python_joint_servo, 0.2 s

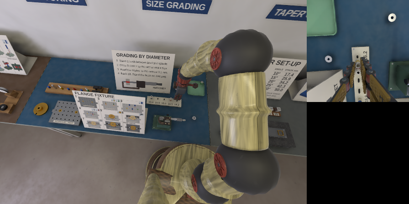R joints -19 15 40 98 1 27 -81, 495 164 88, -1 1 -100, -99 -16 1, 14. Torso joints 272. Camera 36 210 941, 40 11 -91, 27 -96 0
arm.servo_j([-0.332, 0.257, 0.692, 1.717, 0.020, 0.476, -1.414])
arm.gripper.move(0.014)
torso.move(0.272)

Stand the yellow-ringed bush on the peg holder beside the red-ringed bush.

arm.servo_j([-0.323, 0.261, 0.696, 1.716, 0.021, 0.469, -1.424])
arm.gripper.move(0.000)
